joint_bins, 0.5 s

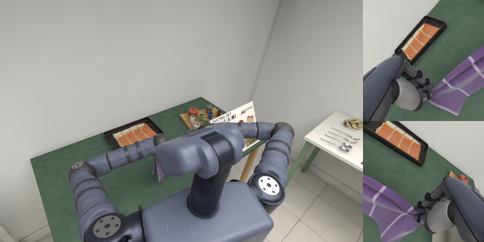R joints 97 54 -106 116 -127 59 -114, 549 -191 990, 4 0 -100, 99 16 4, 0, tips 15 32 124, 23 43 123, 6 44 124, -10 43 56, -22 42 51. L joints 74 18 -79 108 39 -98 84, 521 -2 994, 2 0 -100, -100 -6 -2, 0, tips 18 -35 123, 24 -47 125, 5 -40 122, -10 -43 56, -22 -42 51. Torso joints 720. Base. Camera -184 173 1760, 74 -31 -59, -34 -94 7

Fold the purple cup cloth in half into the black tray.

127 126 128 124 129 126 126 0 128 128 128 128 128 128 128 128 128 128 128 128 128 128 128 128 128 128 124 128 131 126 0 128 128 128 128 128 128 128 128 128 128 128 128 128 128 128 128 140 128 130
